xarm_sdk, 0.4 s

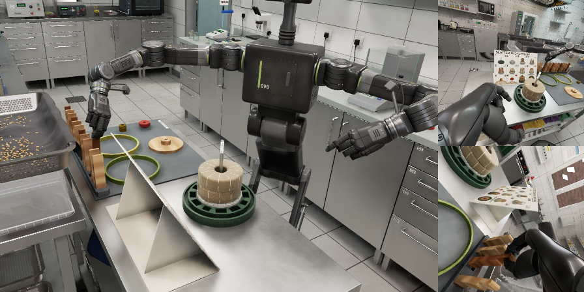R 578 -469 191, 38 -18 -91, 52 85 5, 4, tips 15 38 124, 23 56 126, 6 56 125, -10 40 59, -21 40 54. L 432 316 293, -35 -62 -70, -87 49 0, 43, tips 15 -7 124, 15 -86 125, 6 -44 74, -10 -40 66, -22 -39 59. Base. Camera 1427 405 741, -81 -38 -45, -45 89 5
right.set_servo_cartesian([577.9, -469.3, 190.7, 176.9, 24.9, 147.2])
right.set_gripper_position(31)
right.move_thumb(14.9, 37.6, 124.1)
right.move_index(23.4, 55.8, 125.8)
right.move_middle(6.0, 56.4, 125.1)
right.move_ring(-9.6, 39.8, 59.0)
right.move_little(-21.2, 39.8, 53.5)
left.set_servo_cartesian([432.0, 316.2, 292.6, 179.9, -45.2, -119.5])
left.set_gripper_position(382)
left.move_thumb(15.1, -6.8, 124.0)
left.move_index(15.1, -86.2, 125.3)
left.move_middle(6.2, -43.6, 74.1)
left.move_ring(-10.0, -40.3, 65.7)
left.move_little(-21.6, -38.9, 59.4)
base.move(0.0, 0.0, 0.0)

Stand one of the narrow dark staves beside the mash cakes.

right.set_servo_cartesian([540.3, -365.8, 210.7, 171.6, 20.5, 155.9])
right.set_gripper_position(0)
right.move_thumb(17.1, 59.7, 114.6)
right.move_index(21.1, 45.1, 121.5)
right.move_middle(5.1, 47.2, 120.3)
right.move_ring(-10.6, 41.6, 56.4)
right.move_little(-21.1, 40.6, 52.2)
left.set_servo_cartesian([430.3, 316.3, 293.2, 179.9, -45.2, -119.5])
left.set_gripper_position(378)
left.move_thumb(15.1, -6.9, 124.0)
left.move_index(15.2, -86.1, 125.3)
left.move_middle(6.2, -43.6, 74.2)
left.move_ring(-10.0, -40.3, 65.5)
left.move_little(-21.4, -38.9, 59.5)
base.move(-0.1, 0.0, 0.0)
